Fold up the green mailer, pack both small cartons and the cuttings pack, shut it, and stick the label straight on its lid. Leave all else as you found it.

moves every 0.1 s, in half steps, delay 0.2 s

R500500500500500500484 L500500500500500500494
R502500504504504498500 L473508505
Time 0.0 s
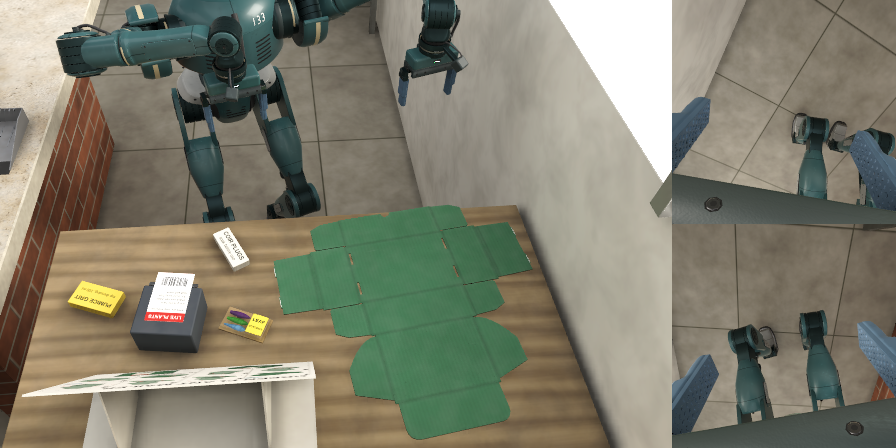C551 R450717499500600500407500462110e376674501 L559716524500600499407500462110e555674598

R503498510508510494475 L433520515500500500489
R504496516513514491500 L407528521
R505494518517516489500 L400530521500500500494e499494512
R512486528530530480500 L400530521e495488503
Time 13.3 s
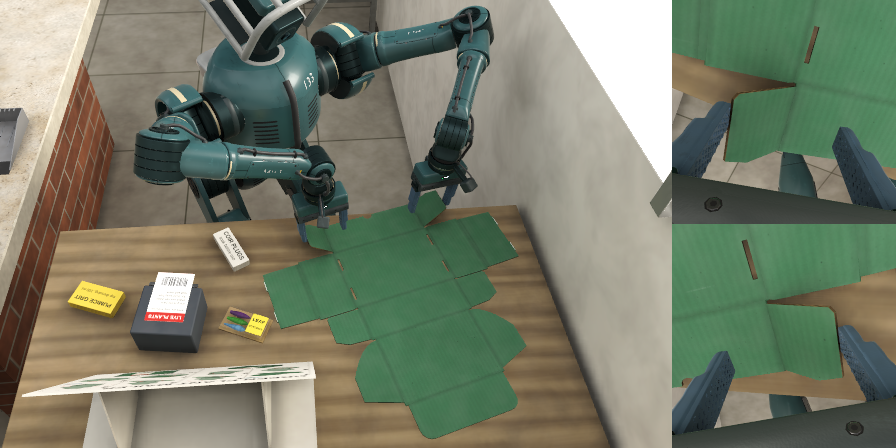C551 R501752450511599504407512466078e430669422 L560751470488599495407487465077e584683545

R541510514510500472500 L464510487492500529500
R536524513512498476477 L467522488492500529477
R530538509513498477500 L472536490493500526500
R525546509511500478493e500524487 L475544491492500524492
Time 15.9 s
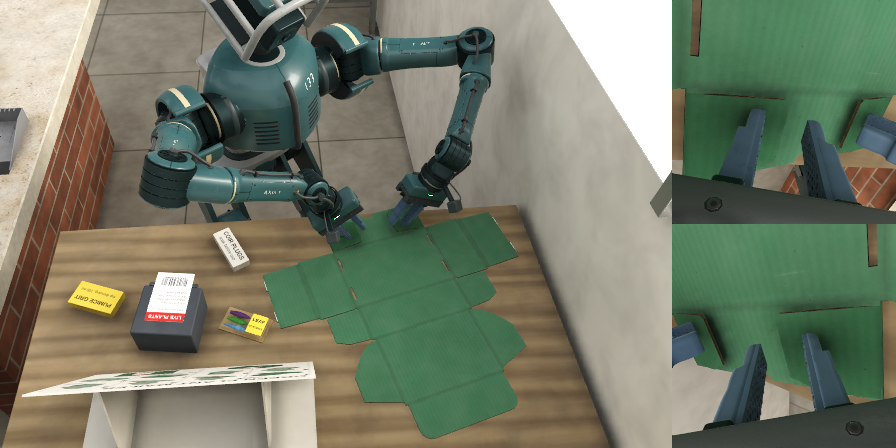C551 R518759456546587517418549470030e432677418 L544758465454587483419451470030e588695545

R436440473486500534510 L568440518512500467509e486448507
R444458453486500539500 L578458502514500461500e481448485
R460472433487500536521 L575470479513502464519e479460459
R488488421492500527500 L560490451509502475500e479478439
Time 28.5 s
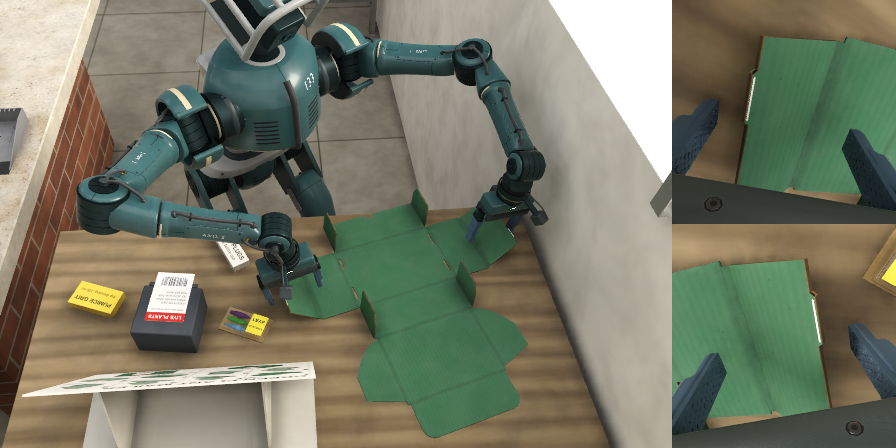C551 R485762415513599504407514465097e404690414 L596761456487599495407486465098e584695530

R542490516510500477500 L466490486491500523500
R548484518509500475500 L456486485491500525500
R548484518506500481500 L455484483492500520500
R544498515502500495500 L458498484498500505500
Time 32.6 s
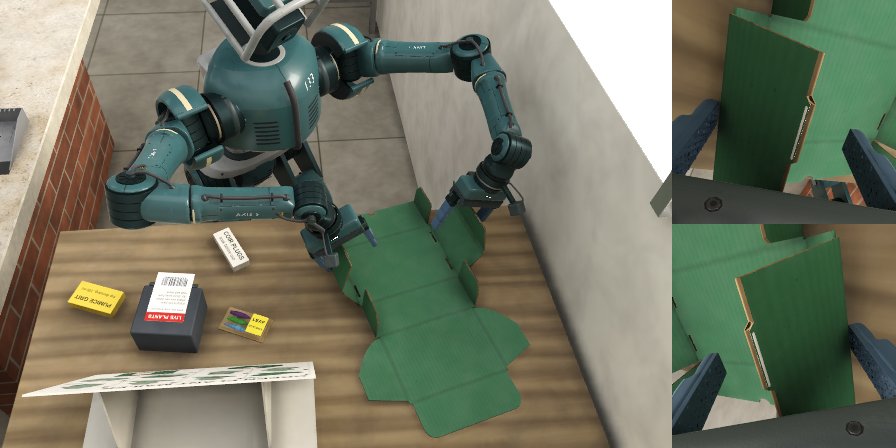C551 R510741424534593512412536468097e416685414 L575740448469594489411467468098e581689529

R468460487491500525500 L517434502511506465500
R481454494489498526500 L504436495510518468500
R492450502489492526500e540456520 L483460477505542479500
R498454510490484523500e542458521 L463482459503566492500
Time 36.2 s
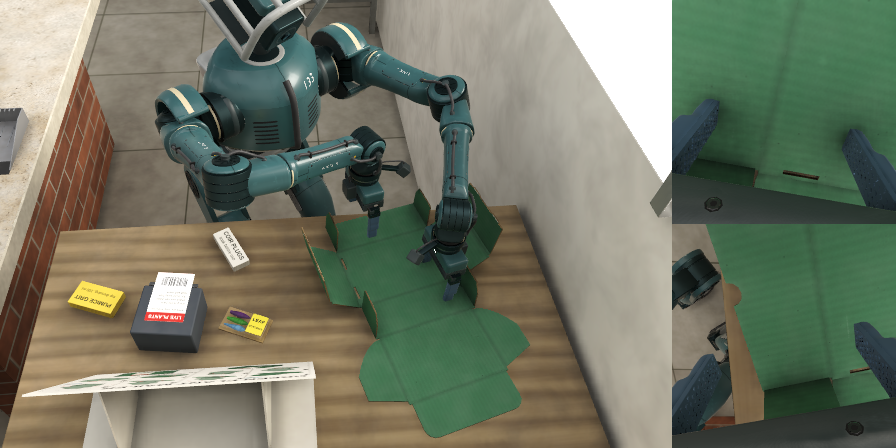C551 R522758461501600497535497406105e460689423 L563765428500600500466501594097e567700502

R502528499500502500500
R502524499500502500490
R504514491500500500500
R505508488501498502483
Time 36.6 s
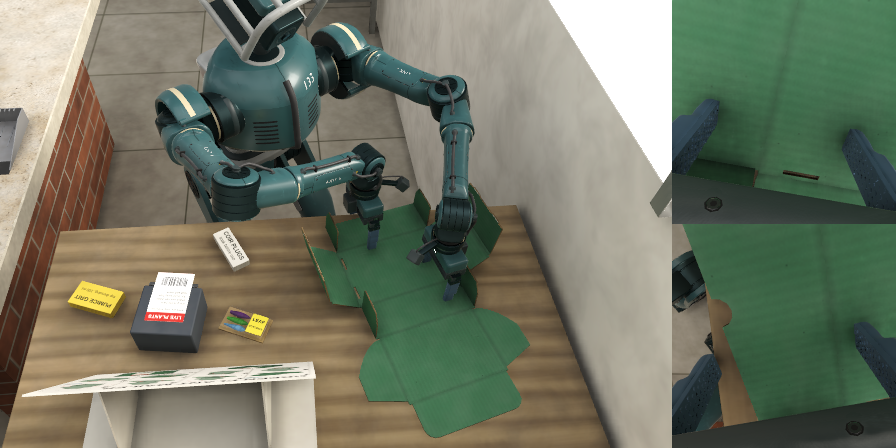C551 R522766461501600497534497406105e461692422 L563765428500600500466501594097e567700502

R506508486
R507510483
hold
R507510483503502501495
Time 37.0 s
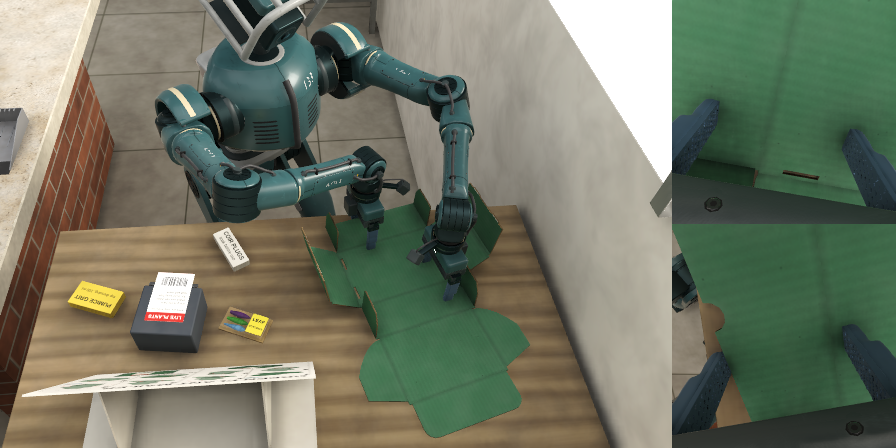C551 R523766460501600497535497406088e461693422 L563765428500600500466501594097e567700502

R506504486513502504500
R507498487524502508500e486520487
R507496487530502509500e486522487
R507496487532502510490
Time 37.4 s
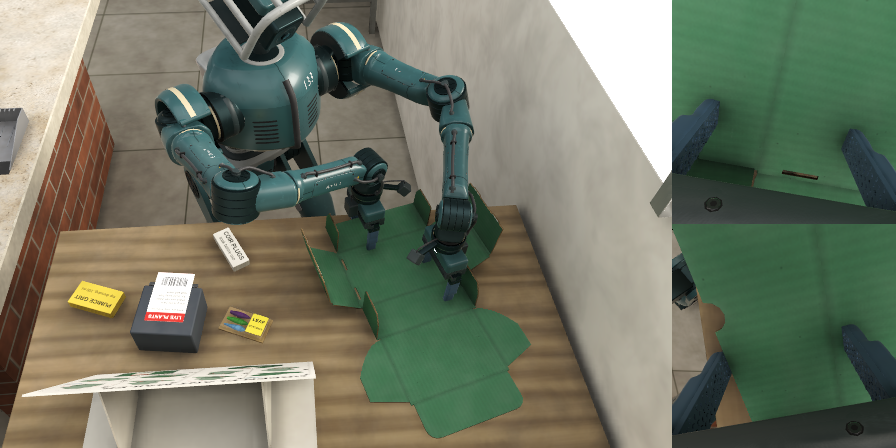C551 R523766460498600504535505406087e460695421 L564765428500600500466501594097e567700502

R507496487532502510500
R507496487531502511497
R507498487531502511500
R506498490527502508510
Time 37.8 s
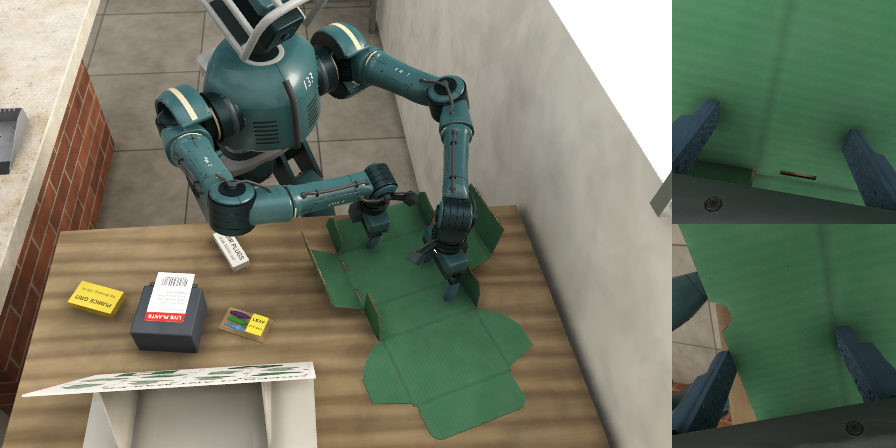C551 R523763460490596527534529410079e459701419 L564765428500600500466501594097e567700502

R504500498499502498500
R501504502466504486511
R500510504452502482500e499440512
R497510508452500482500e507438519
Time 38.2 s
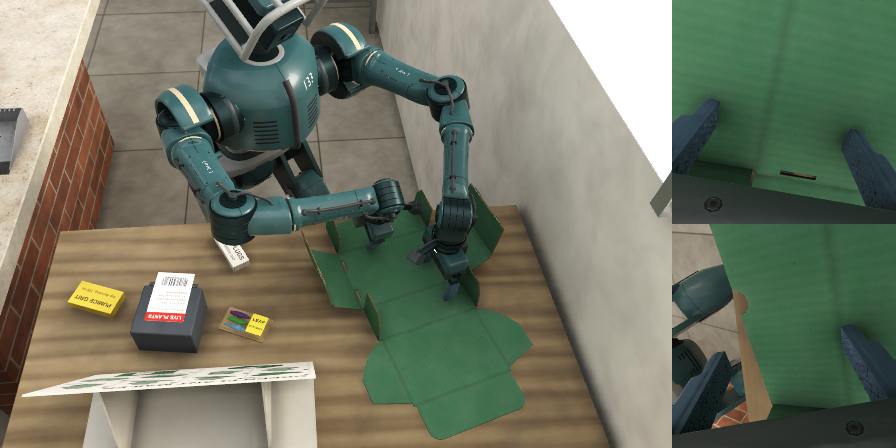C551 R523761460488594532532534412092e458700419 L564765428500600500466501594097e567700502

R500516504452500482500e516442526
R501518502455500483494e525456530
R503510494468500487500e518474522
R506500486483500493496e506482512
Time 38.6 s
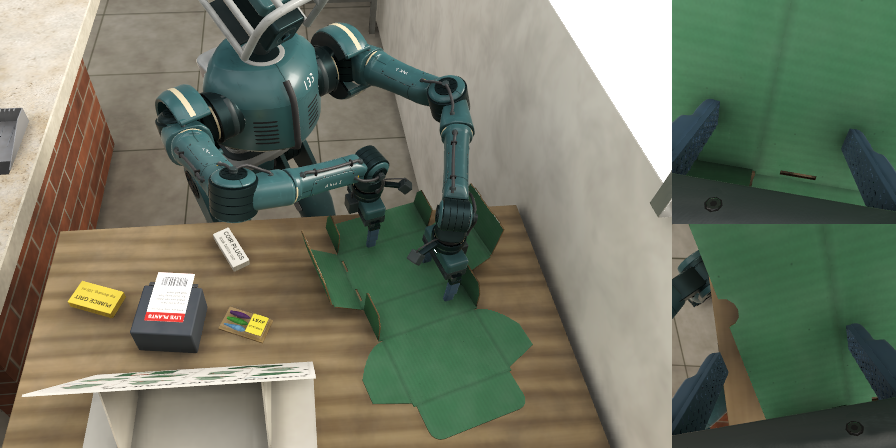C551 R522764461502600495534495406094e462688424 L564765428500600500466501594097e567700502

R505484484481500494500
R505470488473500492500
R506464486473500492500
R509462477480500492496
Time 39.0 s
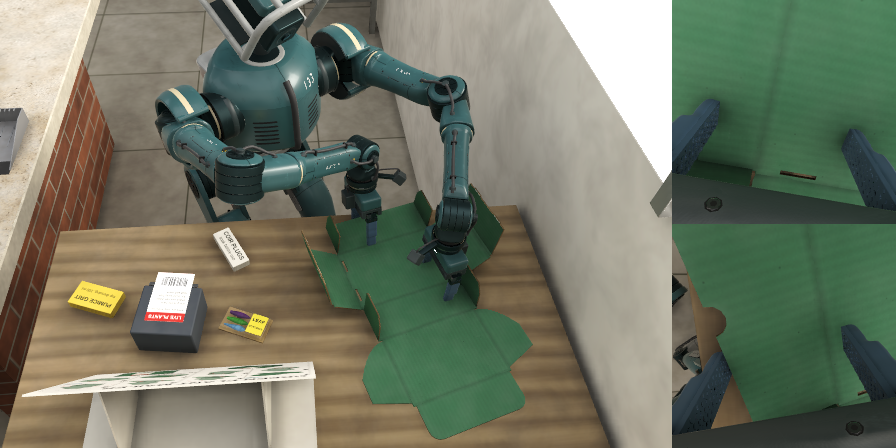C551 R523762459509597477533475409087e464682428 L564765428500600500466501594097e567700502

R512462467489502497500
R518466457497502499484
R518480457511502503500
R514494466522502507480
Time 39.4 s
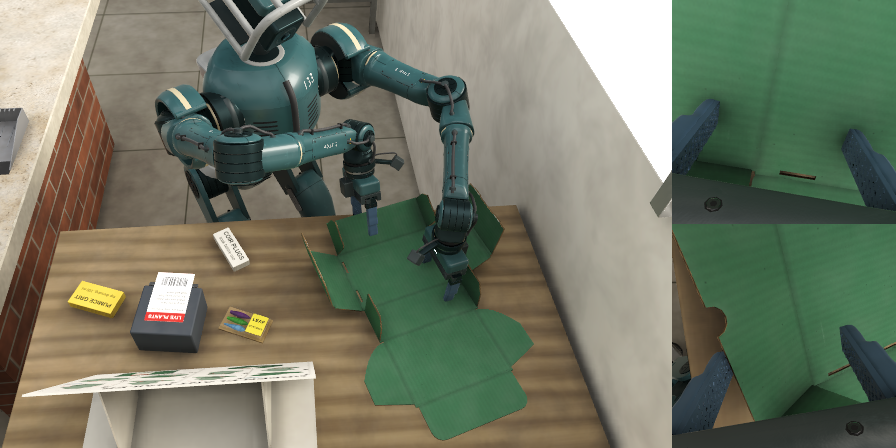C551 R524754456512593466533464413080e461677430 L564765428500600500465501594097e567700502

R510504472528500510500
R510506477532500513483
R508510480532500513500e493530481
R506516486530500509481
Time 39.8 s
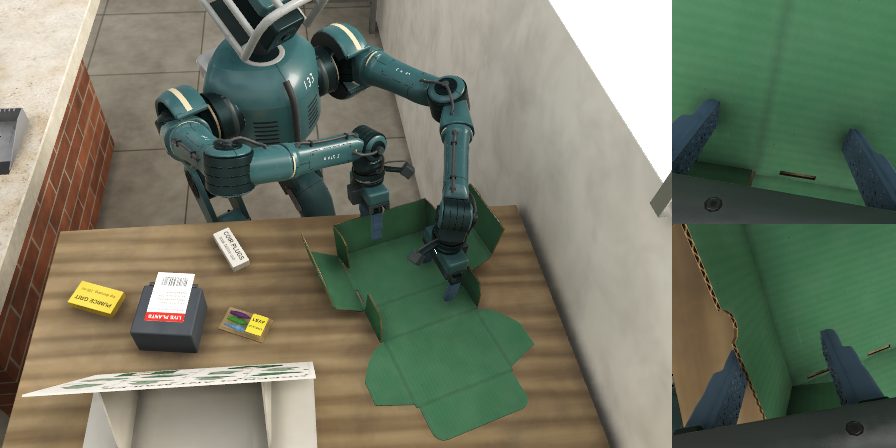C551 R527752450507598482534481408052e458683424 L564765428500600500465501594097e567700502

R501524497519502506500
R497532508508502503483
R496536513
R495538512501500502496
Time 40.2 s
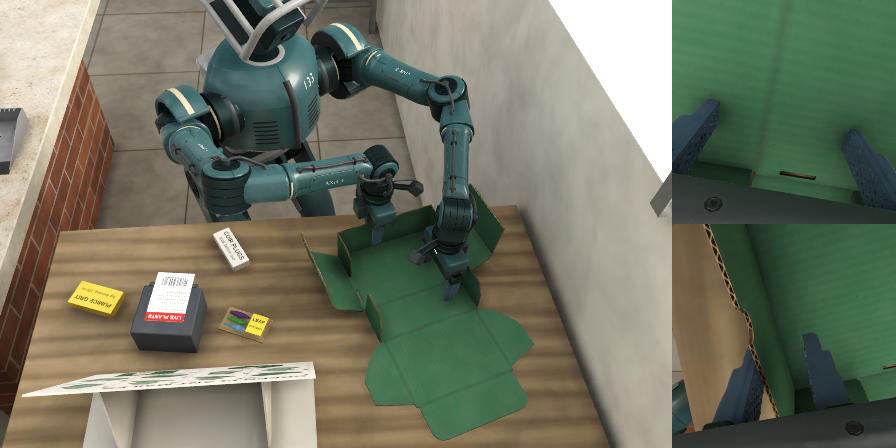C551 R527755449501600499534499406024e458688422 L564765428500600500465501594097e567700502

R497538508
R500536504
R501536502
R500536500502500499484
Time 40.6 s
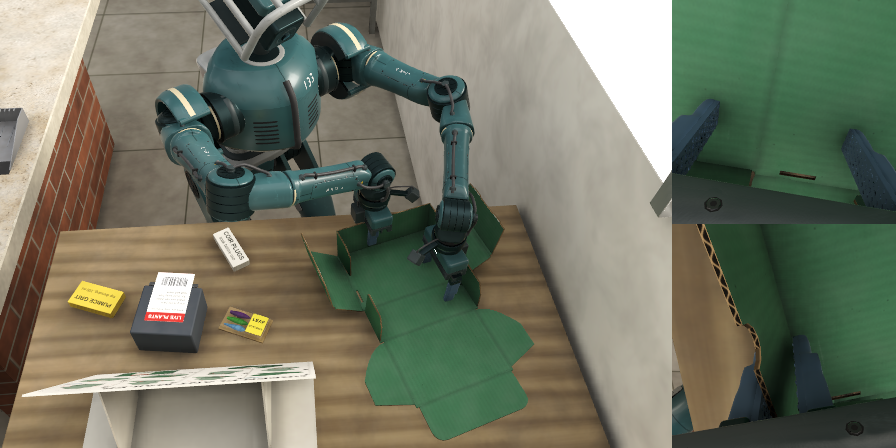C551 R526763451500600499534499406016e459692421 L564765428500600500465501594097e567700502

R500524500503500501500
R496518509
hold
hold
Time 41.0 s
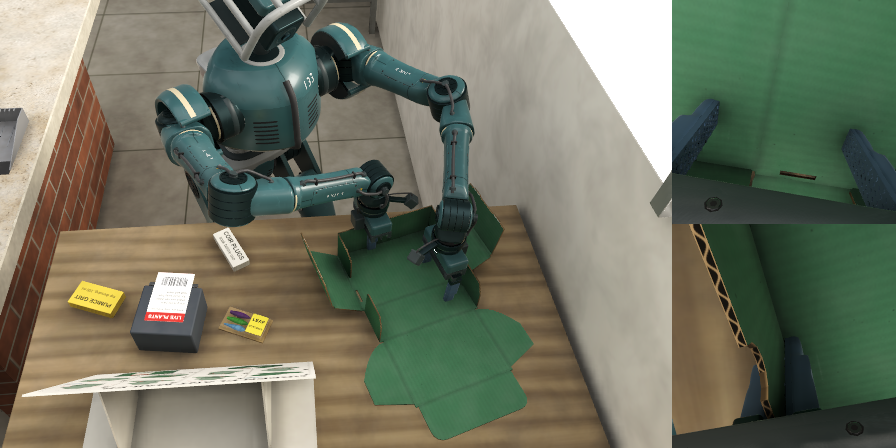C551 R526766450502600498535498406003e459693421 L563765428500600500466501594097e567700502

hold
R497518504 L515492476501498502500
R500518500 L532462454
L545450452500496500500
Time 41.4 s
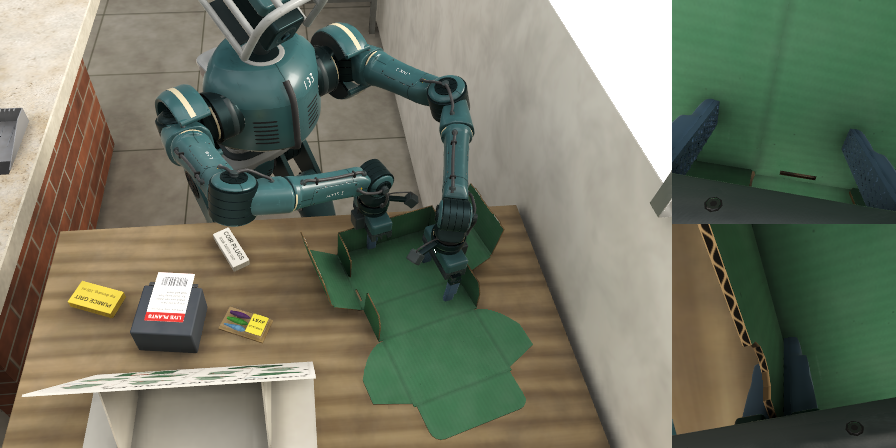C551 R527766451502600498535498406003e459693421 L565764427500600500466500594098e566701500

L550458467
L551478489
L545494513
L529498525
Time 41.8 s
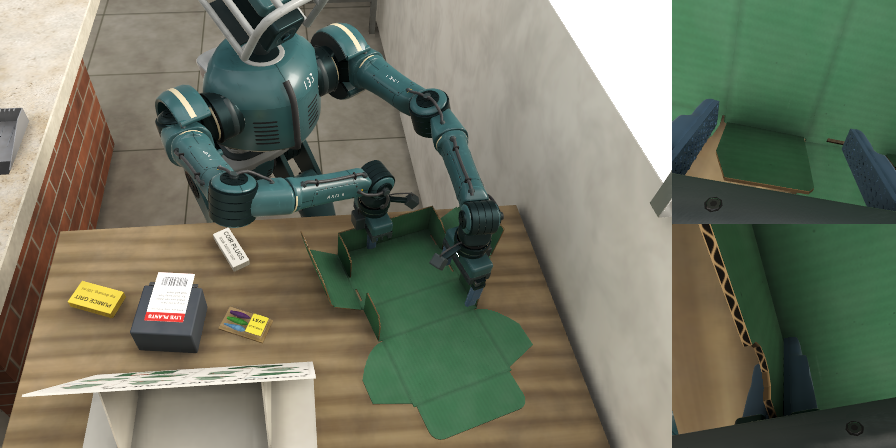C551 R527766451501600499535499406003e459694421 L575756420500600500464500593098e556702492

L504494529
L491484530e540468542
L488474533
L485472537
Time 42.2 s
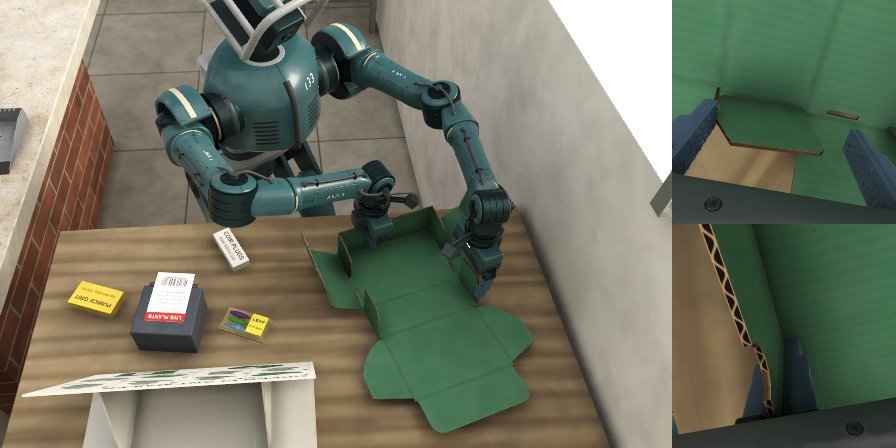C551 R527766451501600500536499407003e459694421 L577753426501600499464501593099e565698500

L485474540503500501488
L484480542
L483488545504500503480
L482500548
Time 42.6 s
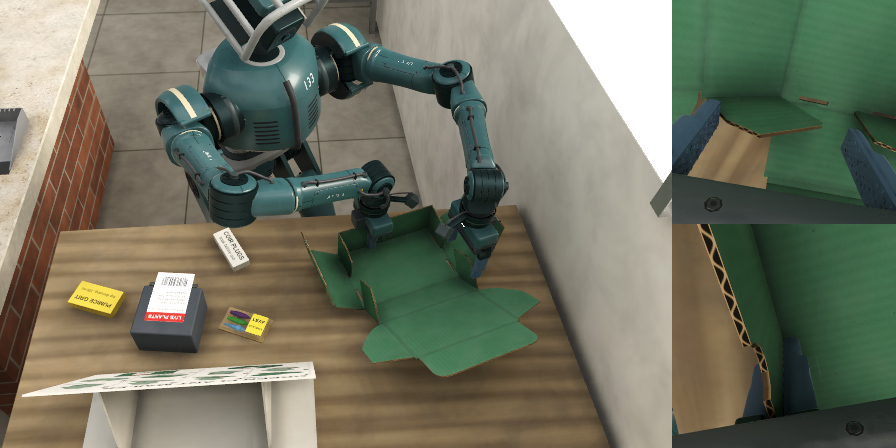C551 R527766451501600500536499407003e459694421 L574746433501600498464502593088e571692509

L482510548505500502493e522490538
L484518547e519490535
L485526544506500503494
L490526532
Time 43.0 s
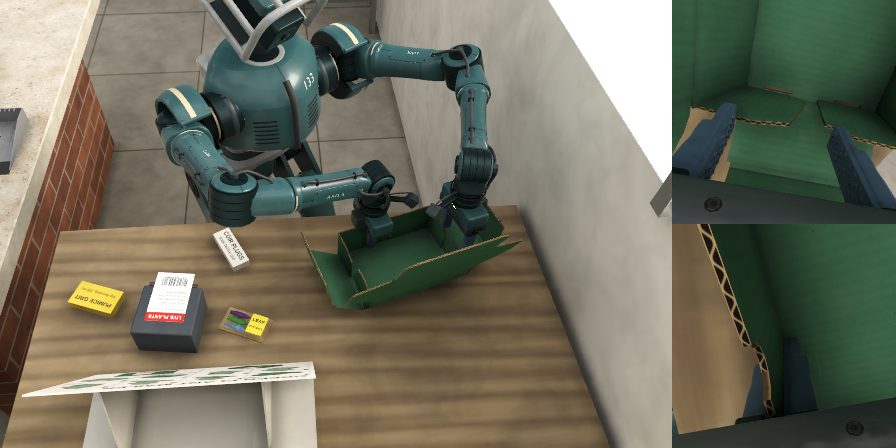C551 R527766451501600500536499407003e459694421 L570745443501600498464503593072e576689518

L495524516
L497524511
L497522511
hold
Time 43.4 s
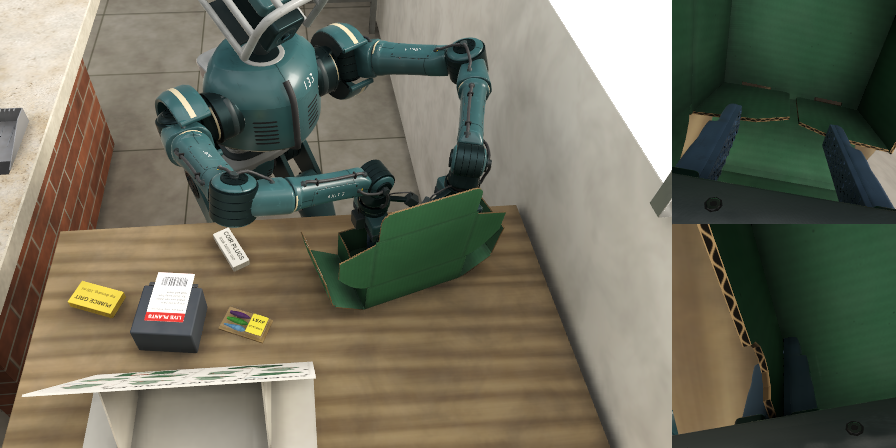C551 R527766451501600499536499407003e460694421 L569747446501600498464502593065e578689521

hold
R500514496504504503510e503502501
R500508496504504503517
R500504496
R502492495501504502518
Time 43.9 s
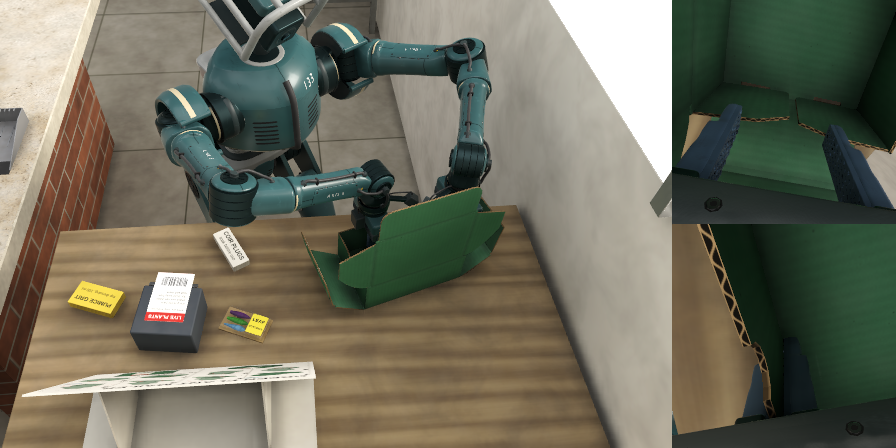C551 R526766451501600499536499407007e460693421 L569747446500600498464502593066e578689521

R503454496501502502500
R504414498
R502400495500502500500e485450510
R496404488500508500495
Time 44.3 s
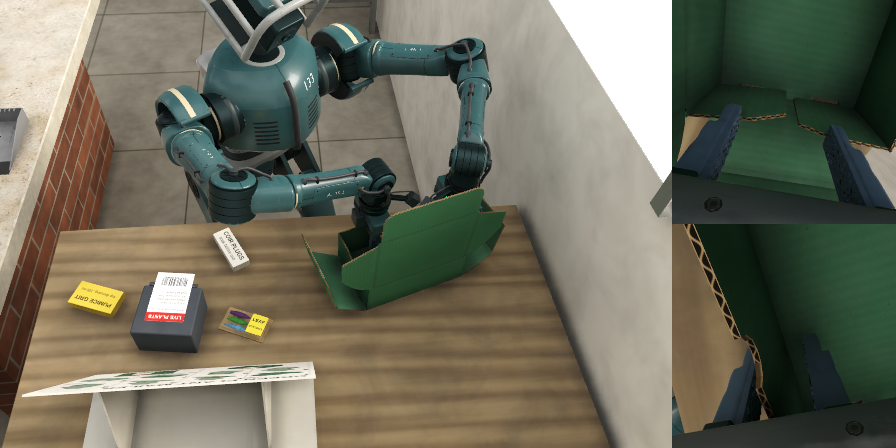C551 R527759450500600500534500406030e458689422 L569747447500600499464501593066e578689521

R475424470501528502500
R453446448501550502490
R441462434500564500500e425474481 L500524504502500499500
R435472428500570500495e419478484
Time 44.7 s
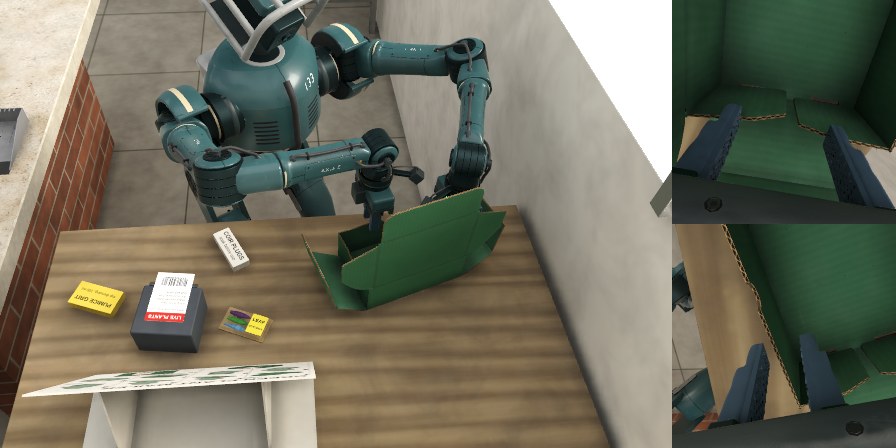C551 R523740446500600500519500402021e449680421 L569747447500600499464501593066e578689521

R433476429501570502500e418484486
R433476429501570502496e422490489
R434482431504572498500e418496491
R432492434508572494500e409508491
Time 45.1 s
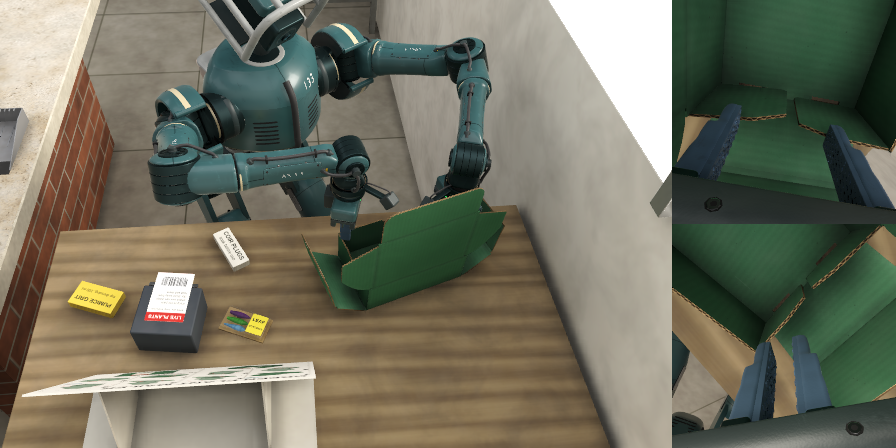C551 R508733430500600500467500406011e431676418 L569747447500600499464501593066e578689521

R431512446516568483500e389528490
R435534462522564473500
R443550473523560470500
R459560481522550473500
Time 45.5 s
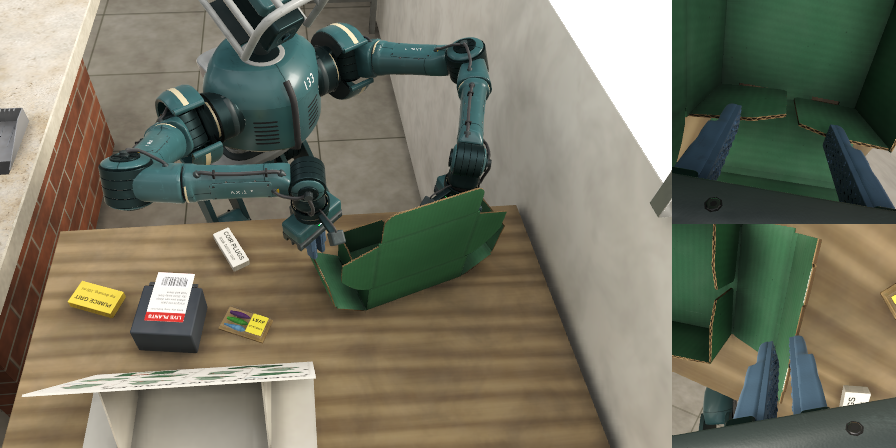C551 R492733417512599507424514437011e407683416 L569747447500600499464501593066e578689521

R493568495513528482500 L498524505
R524564508503510494500
R542536516499502503500e541490488
R547500516497500508512
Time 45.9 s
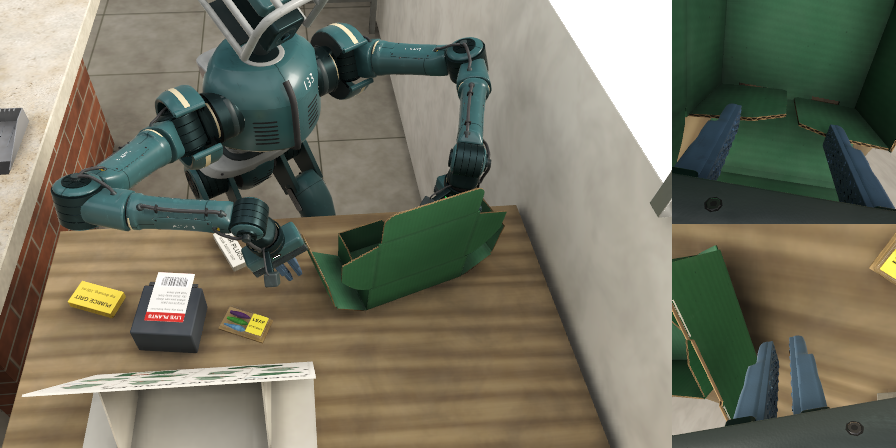C551 R486747414532594513413535465011e395693416 L569747447501600499464501593066e578689521

R542472512495500516500
R538460507490500523521
R539460506488498529500
R545464508488498529515
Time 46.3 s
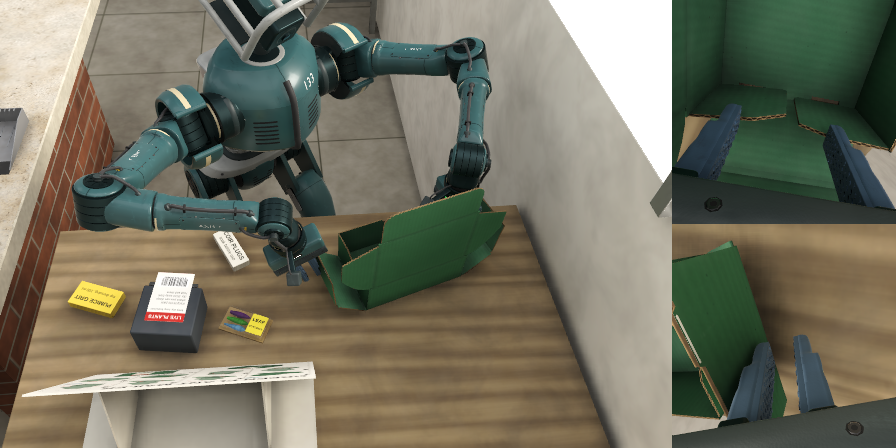C551 R496746417524597509410525465026e410685414 L569747447501600499464501593066e578689521

R548472511491500525500
R553480511492500520515
R558492512495500512500e578482520
R559504514497500504514e564492519
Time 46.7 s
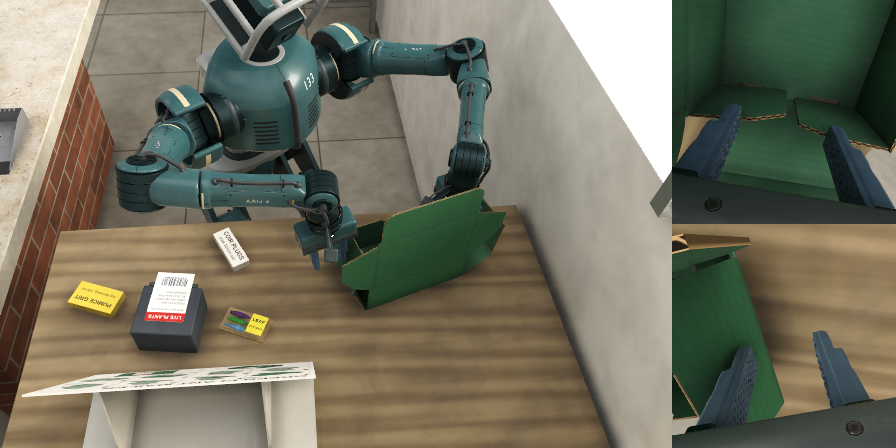C551 R505738420503600502407504463050e431677417 L569747447501600499464501593066e578689521

R548516511495500498500
R535528507491500496500
R526544502482500491500
R521556501473502487487
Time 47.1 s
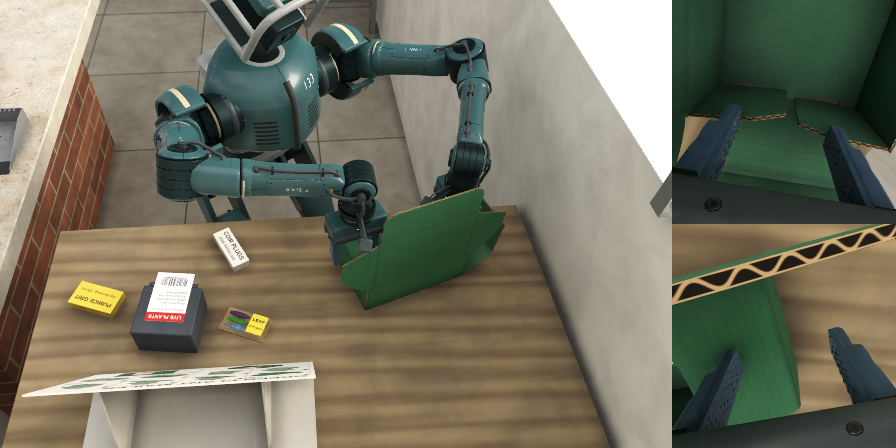C551 R517739422501600497407500463068e442677420 L569747447500600499464501593066e578689521

R512558496468502487500
R503554492471500488481e508492507
R496550493479498491500e506496503
R495546496488500495494e509504500
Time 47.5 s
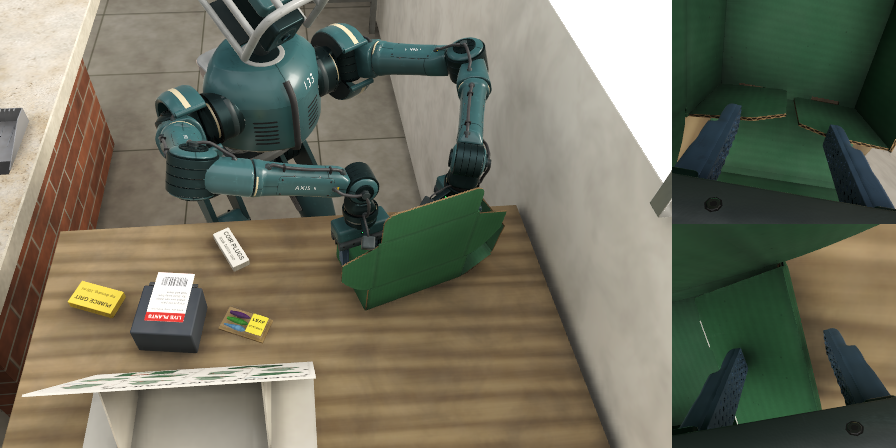C551 R520751422509597477407500463052e445676421 L569747447500600499464501593066e578689521

R498546496495500498500
R502544499
R497530499
R494514497499500503466
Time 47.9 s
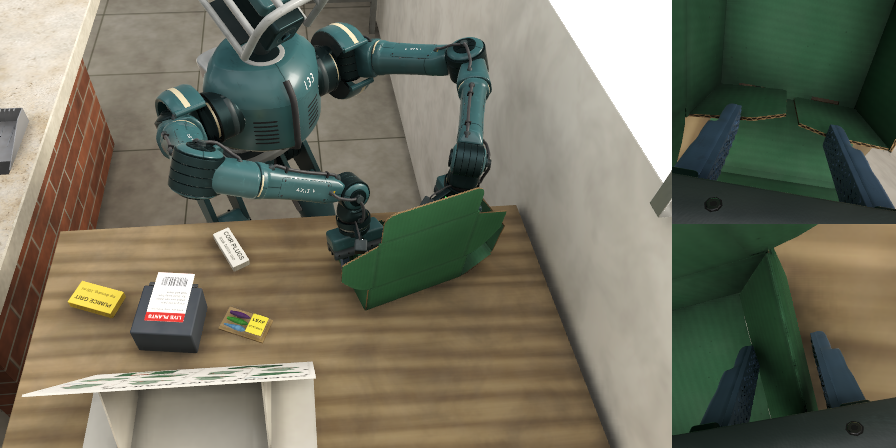C551 R520760421514594469407501463042e447678421 L569747447500600499464501593066e578688521

R493502495
R489500492
R491498491
R495496494
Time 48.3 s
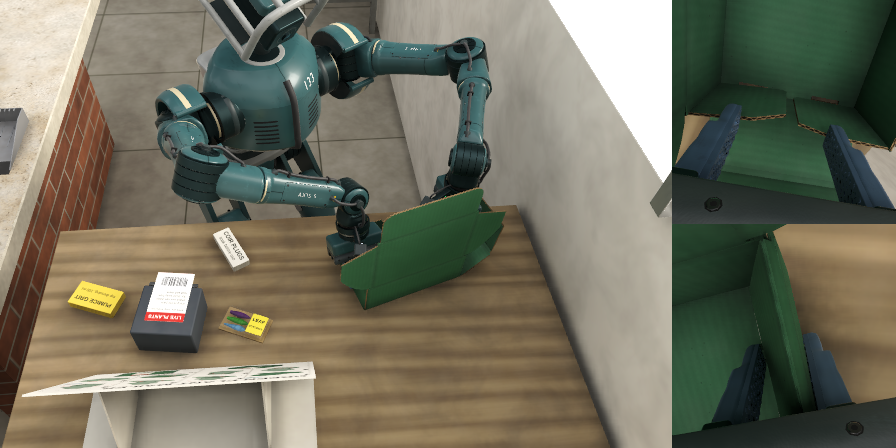C551 R519762421512594469407500463022e446678421 L569747447500600499464501593066e578689521

hold
hold
hold
R501498497500502500497
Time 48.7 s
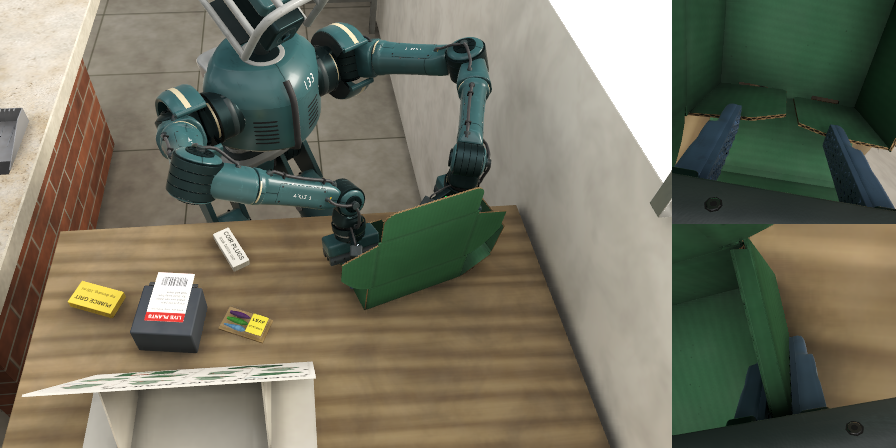C551 R517762421513594469407500462010e445678420 L569747447500600499464501593066e578688521

hold
hold
R503498496499502498500
hold
